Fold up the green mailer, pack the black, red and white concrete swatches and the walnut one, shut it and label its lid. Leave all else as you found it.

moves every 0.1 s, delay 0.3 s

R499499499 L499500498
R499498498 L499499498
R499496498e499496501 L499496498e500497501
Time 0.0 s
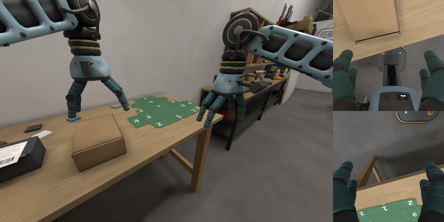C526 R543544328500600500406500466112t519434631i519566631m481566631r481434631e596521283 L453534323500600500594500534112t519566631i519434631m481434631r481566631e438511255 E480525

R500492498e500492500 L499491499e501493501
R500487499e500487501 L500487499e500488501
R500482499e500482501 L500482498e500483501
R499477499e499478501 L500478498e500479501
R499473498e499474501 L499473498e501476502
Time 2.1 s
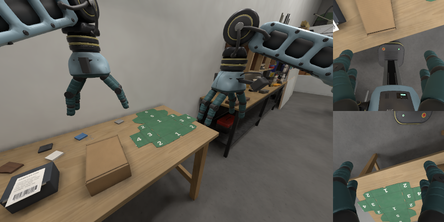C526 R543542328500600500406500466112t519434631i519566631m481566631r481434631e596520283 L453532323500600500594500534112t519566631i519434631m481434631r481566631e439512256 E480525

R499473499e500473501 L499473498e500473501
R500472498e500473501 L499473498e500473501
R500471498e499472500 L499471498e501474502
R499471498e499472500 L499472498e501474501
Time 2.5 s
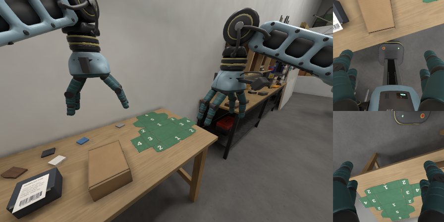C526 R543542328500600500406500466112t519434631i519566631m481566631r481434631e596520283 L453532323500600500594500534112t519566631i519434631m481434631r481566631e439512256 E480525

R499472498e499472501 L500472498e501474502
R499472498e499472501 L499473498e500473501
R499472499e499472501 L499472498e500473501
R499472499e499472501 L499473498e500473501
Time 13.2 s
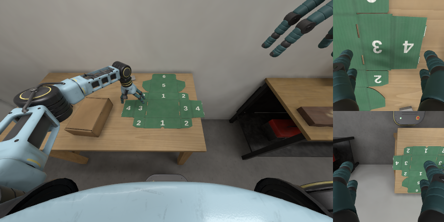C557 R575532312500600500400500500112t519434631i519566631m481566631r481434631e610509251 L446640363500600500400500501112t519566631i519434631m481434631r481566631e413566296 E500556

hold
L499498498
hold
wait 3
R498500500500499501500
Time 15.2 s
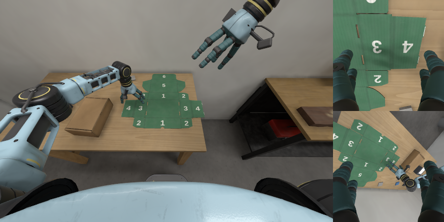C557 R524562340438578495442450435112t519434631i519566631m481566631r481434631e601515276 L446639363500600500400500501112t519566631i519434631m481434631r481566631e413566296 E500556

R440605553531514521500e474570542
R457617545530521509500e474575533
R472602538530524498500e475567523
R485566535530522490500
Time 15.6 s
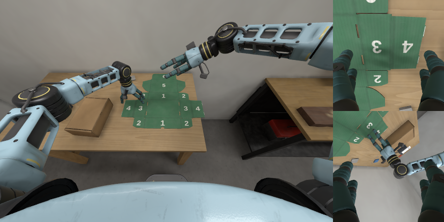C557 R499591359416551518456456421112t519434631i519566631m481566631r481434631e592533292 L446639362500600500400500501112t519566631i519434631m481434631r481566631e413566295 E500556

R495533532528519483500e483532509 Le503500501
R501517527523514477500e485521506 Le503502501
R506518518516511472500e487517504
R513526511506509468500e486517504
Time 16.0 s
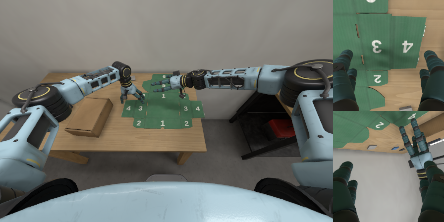C557 R494612371426547549438483423112t519434631i519566631m481566631r481434631e585551298 L446640362500600500400500501112t519566631i519434631m481434631r481566631e413566295 E500556

R526535508492515468500e484520504
R540542505478524472500e481522504
R548544496467530478500e480523503
R550540486462534484500e480522502
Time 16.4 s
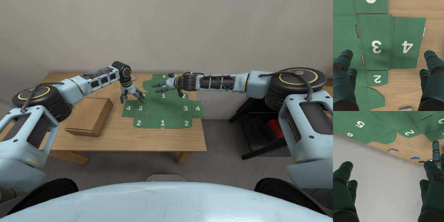C557 R498619378451561563428513432112t519434631i519566631m481566631r481434631e581556299 L446639362500600500400500501112t519566631i519434631m481434631r481566631e413566296 E500556

R548532479461536491500e481521502
R543523475463537495500e483518501
R537517473466535497500e484516500
R529512471470531498500e486513500
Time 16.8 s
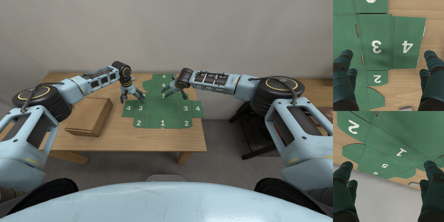C557 R517635374489591540408506461112t519434631i519566631m481566631r481434631e576563300 L446639362500600500400500501112t519566631i519434631m481434631r481566631e413566295 E500556

R522508473474525499500e487510500
R515505476479518500500e489508500
R510502482485512500500
hold
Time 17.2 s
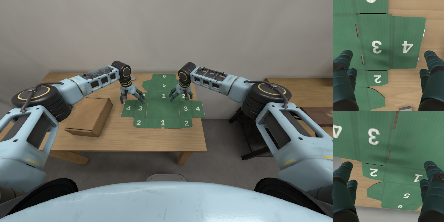C557 R526639365500599510400500493112t519434631i519566631m481566631r481434631e572567300 L446639362500600500400500501112t519566631i519434631m481434631r481566631e413566295 E500556

hold
R501499497
R501499498500501500500
hold
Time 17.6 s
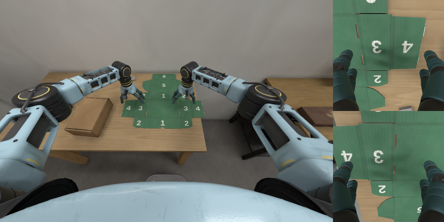C557 R528640362500600500400500501112t519434631i519566631m481566631r481434631e571569300 L446639362500600500400500501112t519566631i519434631m481434631r481566631e413566295 E500556

hold
R499521499 L500521499
R498541500 L499541500501499500500
R498551499 L498552500
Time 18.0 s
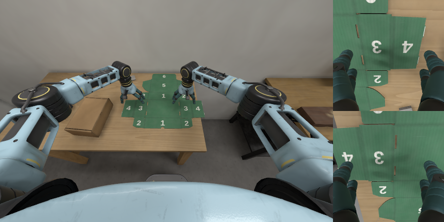C557 R528640362500600500400500501112t519434631i519566631m481566631r481434631e571569300 L446639362500600500400500501112t519566631i519434631m481434631r481566631e413566295 E500556

R499545500 L499547500
R500534499 L500536499
R500525498 L500525498
R501514497 L500514498
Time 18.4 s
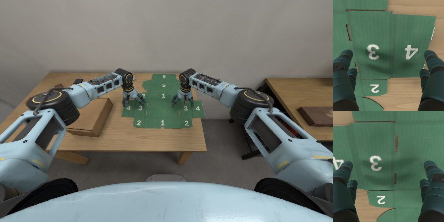C557 R527653362500600499400500501112t519434631i519566631m481566631r481434631e564575298 L446653363500600500400500501112t519566631i519434631m481434631r481566631e418573295 E500556

hold
R501506498
hold
hold
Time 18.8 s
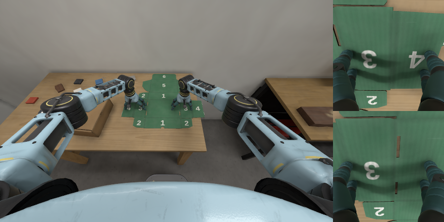C557 R527659363500600501400500501112t518434631i519566631m481566631r481434631e560578299 L446659364500600501400500501112t518567631i519434631m481434631r481567631e421576297 E500556

hold
R501504499 L500505499
R501503496 L500504496
R503503484 L503504484t500498501r500499501
R506503470 L505504469r500498501e470496490
R508503456t501501500 L507504456i500501501
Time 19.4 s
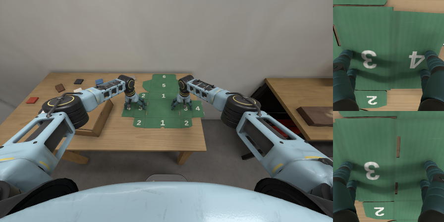C557 R527659363500600501400500501112t518433631i519566631m481566631r481434631e560578299 L446659364500600501400500501112t518567631i519434631m481434631r481567631e421576297 E500556

R509503449t501501501r500501501e550500489 L508504449t501498501
R509503448i500499501 L508504448m500501501
R509503449 L508504449
R509504450t500502500 L508504450m500502501
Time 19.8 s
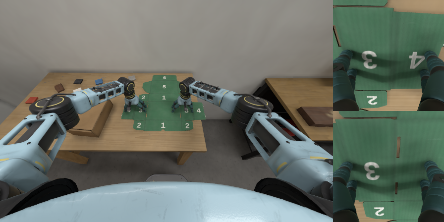C557 R529659352500600501400500501112t519434631i519567631m481566631r481433631e575578296 L448658353500600502400500501112t518567631i519433631m481433631r481567631e410574292 E500556

R509504450 L508504450i500502501
R509504450i500498500m500499500r500502500 L508504449i500503500
R509504450m500499501 L508504449
R509503449t501501501 L508504449t501497500
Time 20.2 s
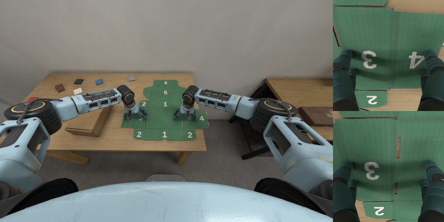C557 R531659337500600501400500501112t518434631i519567631m481567631r481434631e588578291 L450659338500600502400500501112t518567631i519433631m481434631r481566631e401573287 E500556

R509503450m500498501e523498485 L507504450m500502500r500497501e486499487
R509503450 L507504450t501497501
R508503450 L507504450
R509503450 L508504449i500503502
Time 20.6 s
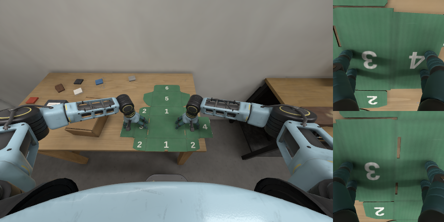C557 R533659323500600501400500501112t518434631i519567630m481567631r481434631e597578286 L452659324500600502400500501112t518566631i519433630m481433631r481567631e395573282 E500556

R508503452i500497502 L507503451
R506498465m500498501 L506498464
R504490479 L503490479i500504502m500503501
R502470491m500498501 L501470491
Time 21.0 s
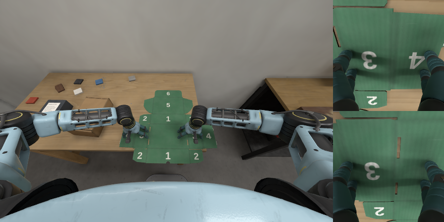C557 R536659308500600501400500501112t519434631i519567630m481567631r481434631e603577281 L455659309500600502400500501112t519566631i519433630m481433630r481566631e392573278 E500556

R501452497i500499500m500499500r500500501 L500452497t500500501i500501501m500500501r500499500
R500457498t500499499i500501499m500501499r500499500 L500457498t500502499i500499499m500499500r500501499
R500474498i500502499 L500474498t499502499i500498499m500498500r500502499
Li500498499
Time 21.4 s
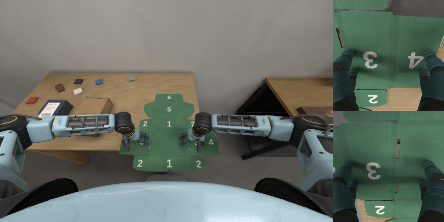C557 R537651301500600500400500501112t519435632i519564632m481565632r481435631e607574278 L456651302500600501400500501112t519564632i519436632m481436631r481564632e389570275 E500556

R501497500
hold
hold
hold
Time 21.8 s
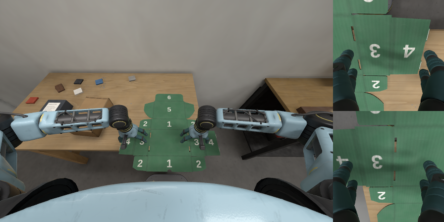C557 R537645301500600500400500501112t519434631i519566631m481566631r481434631e608572279 L456645302500600501400500501112t518566631i519435631m481434631r481565631e388568275 E500556

R500500498
R500500498
R500500498
hold
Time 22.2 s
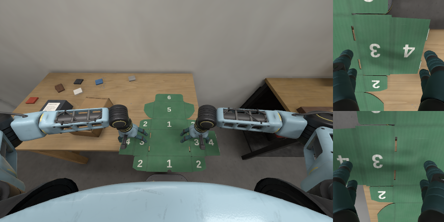C557 R537645301500600500400500501112t519434631i519566631m481566631r481434631e608572278 L456645302500600500400500501112t518566631i519434631m481434631r481566631e388568275 E500556

hold
L501500499 B496499500
B484498499
B468495497
B456493496
R501497492 B454493496
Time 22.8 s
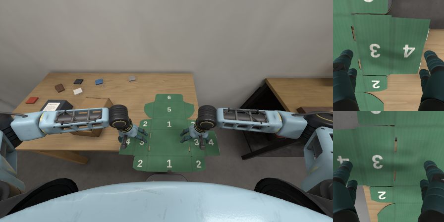C557 R537645300500600500400500501112t519434631i519566631m481566631r481434631e608572276 L456645301500600500400500501112t518566631i519434631m481434631r481566631e388568273 E500556

B461494497
B476496498
hold
hold
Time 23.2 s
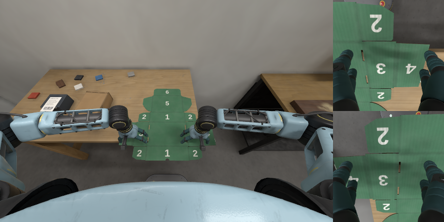C556 R537644301500600501400500501112t519434631i519566631m481566631r481434631e608572281 L456644303500600501400500501112t518566631i519434631m481434631r481566631e387568278 E500556

hold
hold
hold
hold
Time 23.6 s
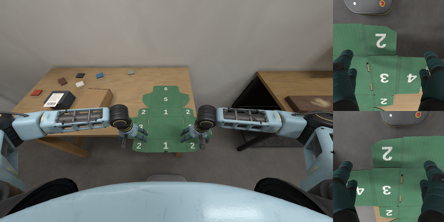C557 R537645301500600500400500501112t519434631i519566631m481566631r481434631e608572278 L456645302500600500400500501112t518566631i519434631m481434631r481566631e388568275 E500556

hold
hold
hold
hold
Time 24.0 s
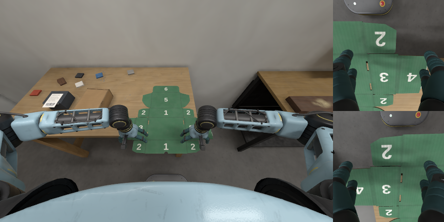C557 R537644301500600500400500501112t519434631i519566631m481566631r481434631e608572279 L456645302500600501400500501112t518566631i519434631m481434631r481566631e388568276 E500556

hold
R508496509502520505500t499505500i500495500m500495500r500505500 L518504493
R516494521504540510500t499513500i500488500m500487500r500512500 L535508488
R523492531504556514500t500513500 L550512485
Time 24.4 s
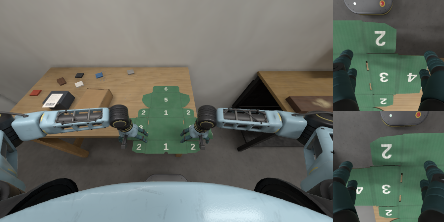C557 R537645301500600500400500501112t519434631i519566631m481566631r481434631e608572278 L456645302500600500400500501112t518566631i519434631m481434631r481566631e388568275 E500556

R526491534503561516500t500512500i500490499m500488500r500511499 L554513484
R526491534501562518500t500512500i500490499m500488500r500511499 L555514483
R525490534499561520500t500513500i500489500m500488500r500511500 L551515483
R524490534497561521500t500512500i500488500m500488500r500512500 L539520486500500499500
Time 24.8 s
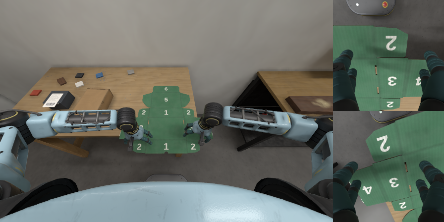C557 R542643308490599506410489543093t519446631i519555632m481555631r481445631e615570271 L467648299500600500400500501112t518566631i519434631m481434631r481566631e397574283 E500556

R524490534494560523500t500505500i500488500m500490500r500512500e512489481 L524525490
R524490535492559524500t500504500i500495500m500495500r500505500 L511523495e514510502
R523491535490558526500i500495500m500496500r500505500 L503518497
R522492536488557527500t500504500i500496500m500496500r500504500 L500512499
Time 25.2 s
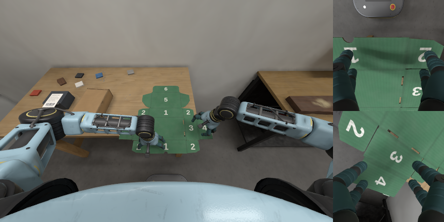C557 R549640320476596516464476590066t519461631i519543631m481541631r481457631e619567262 L482654294499600500400499500112t518566631i519434631m481434631r481566631e409582288 E500556

R519494537486556529500t500508499i500488499m500488499r500512499 L499510499
R513497539484555530500t500502500i500497500m500497500r500503500
R505502540482553532500t500498500i500501500m500502500r500499500 Lm500501500
R496507539479551533500
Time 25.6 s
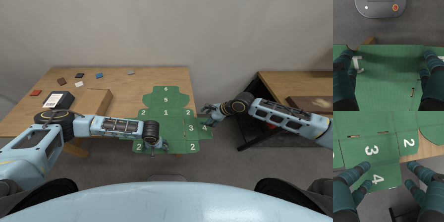C557 R557637332462589525534488593056t519464631i519537631m481536631r481464631e621566259 L484660293500600500400500500112t518566631i519434631m481433631r481566631e411584288 E500556

R490511538478550535500
R485513536476548536500r500498500
R482515535474546537500 Lr500500501
R481515535472543538500
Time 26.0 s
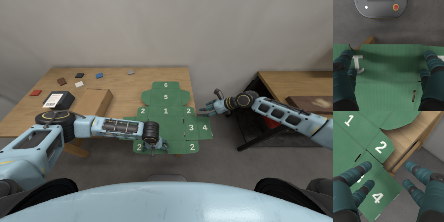C557 R558638345449579534579527556054t519464631i519535631m481535631r481465631e619570262 L484661293500600500400500501112t518566631i519434631m481434631r481566631e411584288 E500556

R480516536472540538500 Lm500501500
R478518537476532532500e468527525
R475520537482523523500
R474519533490513513500
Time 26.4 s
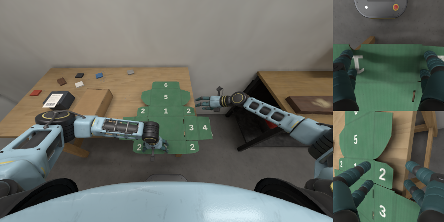C557 R553642358438566542572569499055t519464631i519536631m481536631r481464631e611580269 L484661293500600500400500501112t518566631i519434631m481434631r481566631e411584288 E500556

R475518526 Lr500499500
R481512515
hold
Lm500501501r500500499
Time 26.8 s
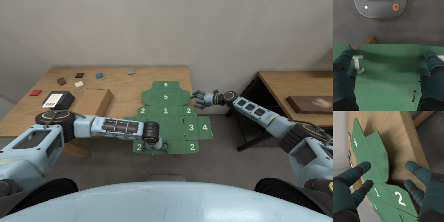C557 R546648370433558547548582467055t519464631i519536631m481536631r481464631e600586277 L484661293500600500400500501112t518566631i519434631m481434631r481566632e411584288 E500556

hold
hold
hold
hold
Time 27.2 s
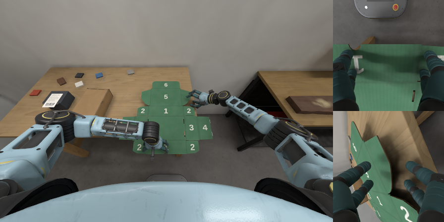C557 R543651373433557547547582467055t519464631i519536631m481536631r481464631e597588279 L484660293500600500400500501112t518566631i519434631m481433631r481566631e411584288 E500556

R498499499 Lm500502501
R498499499
Lr500500501
hold
hold
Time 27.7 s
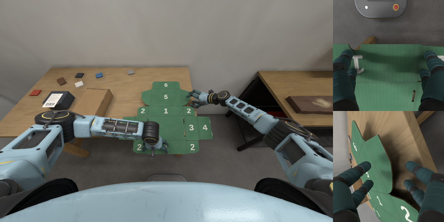C557 R542651373433558547547582467055t519464631i519536631m481536631r481464631e597588279 L484660293500600500400500501112t518566631i519434631m481434631r481566630e411584288 E500556

R485499505 L499501500
R471500511 L499502501500499500500
R459500516 Lm500502500r500499500
R458501516 L499500501
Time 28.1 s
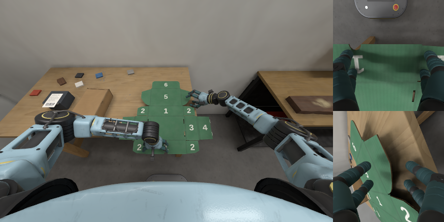C557 R542651373433558547547582467055t519464631i519536631m481536631r481464631e596588280 L484661293500600500400500501112t518566631i519434631m481434631r481566631e411584288 E500556

R469500512 L501492503503500500500
L505484508509500500500
L514482518520500501500m500501500
L523484528532500501500m500499500
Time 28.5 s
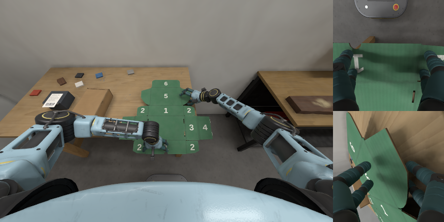C557 R529651379433558547547582467055t519464631i519536631m481536631r481464631e586589285 L484660294500600501400500500112t518566631i519434631m481435631r481566631e411584288 E500556

R500498498 L529488536540500500500r500501500
L531489539544500499500
L531489540545500499500e541509508
L530491540543500499500e543509506
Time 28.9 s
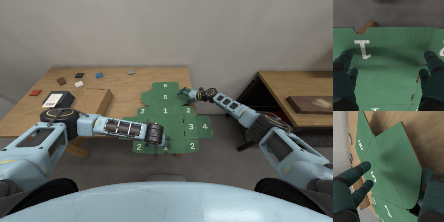C557 R528651379433558547547582467055t519464631i519536631m481536631r481464631e585589286 L490655303499596529400499500112t518566631i519434631m481435631r481566631e417584290 E500556

L524499534534500499500
L516509527523501499500
L507515516
R499496497501499500500 L502517508
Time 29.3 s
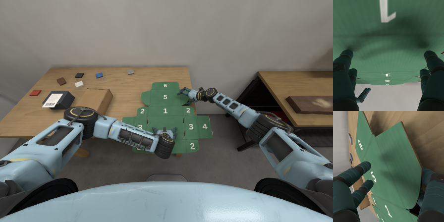C557 R528651379433557547547582467055t519464631i519536631m481536631r481464631e585589286 L500653318499570572400500499112t518566631i519434631m481434631r481567631e430587292 E500556

R498483492509493497500m500499500 L499513502
R498469485518486495500
R498459478525481493500 Lt502499501
R499456472528480492500
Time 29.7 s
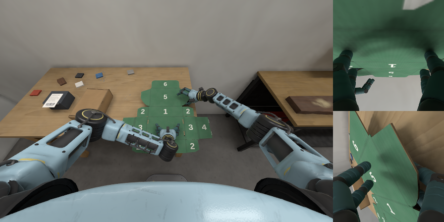C557 R528650379432557547548582470055t519464631i519536631m481538631r481464631e587589286 L502656322501564577400501500112t517567630i519434631m481434631r481567631e433589292 E500556

R499458466529480491500m500497499e539490474 Lt503498501
R499462461529480491500m500496499e537491471
R499467456529481491500e534494468 Lt504497501
R499472453529482492500m500495500e530498464
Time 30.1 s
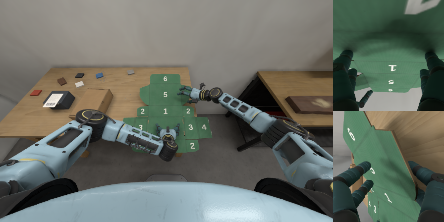C557 R527637371427549548558581507056t519464631i519536631m481539631r481464631e599587279 L502656322501564576400502500112t517568631i519434631m481434631r481567631e433589292 E500556

R500478450530483492500m500495500e527500461 Lt504496501
R500484448530483492500m500494500 Lt505496501
R501491447531484492500
R501497446531485492500m500494500 Lt505496502
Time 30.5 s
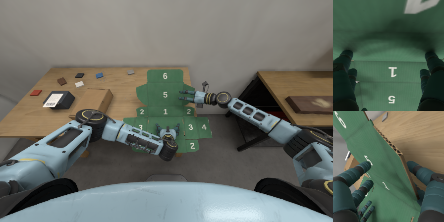C557 R527626354421539548561563549056t519464631i519536631m481538631r481464631e609585268 L502656322501564576400501500112t517567630i519434631m481434631r481567631e433589293 E500556

R502504446532486493500
R501510447532487493500 Lt505495502
R502516449531488493500m500495500
R502521450529490493500
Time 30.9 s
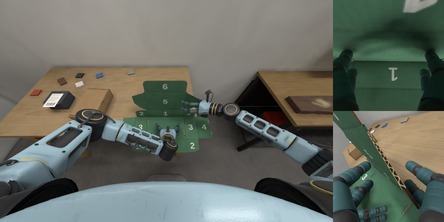C557 R527625336416529546555534576056t519464631i519536631m481536631r481464631e615588252 L502656322501564577400501500112t518567631i519434631m481434631r481567631e433589293 E500556

R502526452522493495500 Lt505495502
R501528455515496497500 Lt505494502
R501521468
R500512483503499499500
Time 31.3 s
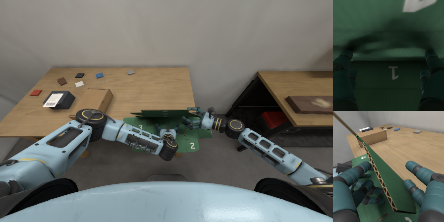C557 R528631320413521545547505588056t519464631i519536631m481535631r481464631e612594235 L502655322500564577400500500112t518567631i519434631m481434631r481567631e433589293 E500556

Rm500494499
R500501501498500500500 L499510501
R499490519494501501500e509492521
R499478539488503502500m500491498 Li500502501
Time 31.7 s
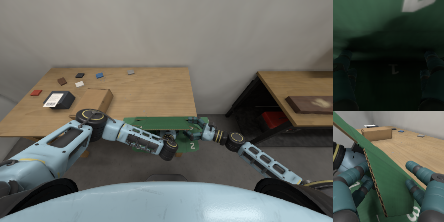C557 R528635314413520545546500589056t519464631i519536631m481539632r481464631e610597227 L502655322500564577400500500112t519566631i519433631m481434631r481567631e434589293 E500556

R497471556478506505500
R497472565468510507500
R498479569461514509500m500497500 Lt504494502
R503484567460516509500m500499501 Li500502501
